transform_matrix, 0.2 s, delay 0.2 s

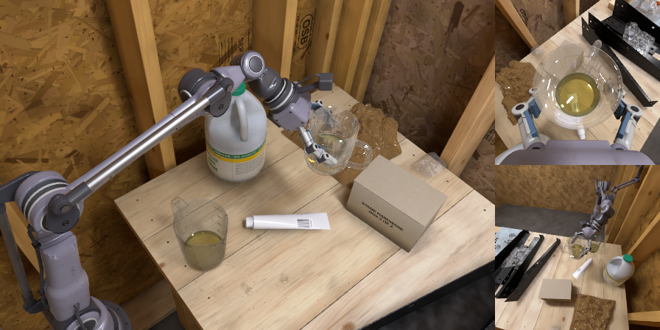R 341 -455 321, -2 -73 -69, -100 4 -1, 91. Camera -277 -360 983, 63 7 -77, 13 -99 1
matrix: -0.037 -0.999 -0.022 0.341 -0.684 0.042 -0.728 -0.455 0.728 -0.012 -0.685 0.321; gripper: 0.091

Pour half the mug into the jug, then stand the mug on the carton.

matrix: 0.139 -0.978 0.159 0.350 -0.663 -0.211 -0.718 -0.543 0.735 -0.005 -0.678 0.348; gripper: 0.081
